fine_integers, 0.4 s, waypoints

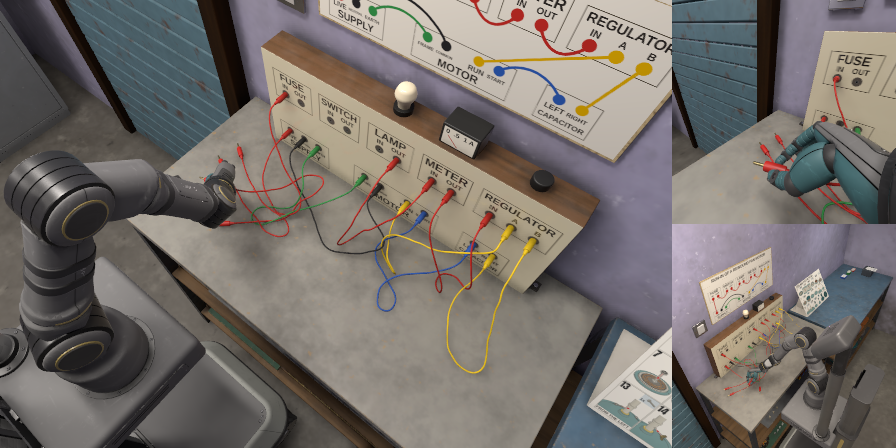R 440 143 907, -9 61 -79, 99 17 2, 2, tips 13 29 104, 13 49 105, 6 38 53. Base. Camera 144 -451 1739, 39 32 -86, 62 -78 0
44031,14282,90750,-16607,-19785,-5977,243,1330,2851,10354,1331,4928,10454,560,3779,5266,0,0,0

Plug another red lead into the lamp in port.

48900,5104,94187,-22569,-15908,-7899,0,1433,4127,9951,1530,3727,9958,558,3784,5261,11,0,1
